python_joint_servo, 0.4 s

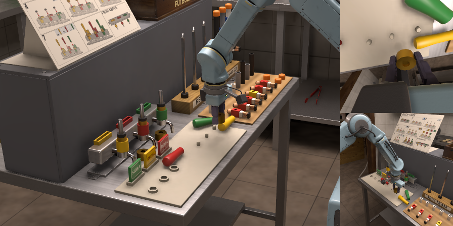R joints 18 49 3 97 -16 41 -19, 583 -146 71, -1 -1 -100, -4 -100 1, 35. Torso joints 576. Base. Camera 8 1260 741, 42 -82 -39, -89 -44 -4
arm.servo_j([0.311, 0.848, 0.061, 1.692, -0.277, 0.709, -0.337])
arm.gripper.move(0.035)
torso.move(0.576)
base.move(0.000, 0.000, 0.000)

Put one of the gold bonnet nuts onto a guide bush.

arm.servo_j([0.344, 0.862, 0.191, 1.480, -0.466, 0.958, -0.792])
arm.gripper.move(0.025)
